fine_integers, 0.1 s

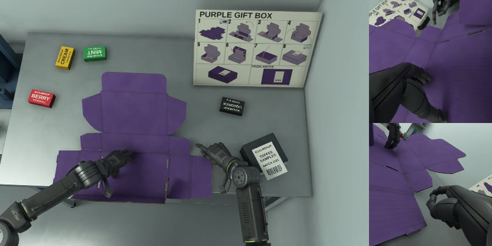R 685 -256 862, 25 24 -94, 69 63 35, 0, tips 27 66 79, 25 92 101, 5 34 54, -8 32 49, -19 32 46. L 623 42 864, 1 -1 -100, -76 65 -1, 68, tips 12 2 105, 17 -77 106, 3 -80 105, -11 -81 102, -23 -81 89. Base. Camera 325 -182 2160, 34 1 -94, 5 -100 1
68485,-25643,86185,11955,27130,4947,0,2735,6588,7923,2453,9192,10143,454,3358,5359,-836,3152,4943,-1866,3178,4590,62263,4162,86421,-13062,28497,-157,6756,1215,161,10454,1719,-7745,10598,307,-7967,10487,-1078,-8098,10193,-2307,-8077,8946,0,0,0

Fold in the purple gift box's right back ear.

71974,-23812,85149,11872,27174,4838,21,2738,6573,7966,2456,9194,10140,452,3359,5351,-838,3117,4956,-1851,3187,4608,62233,4281,85323,-13096,28560,0,6852,1305,137,10468,1727,-7917,10563,312,-8001,10558,-1080,-8083,10195,-2318,-8240,8859,-2,-1,-2
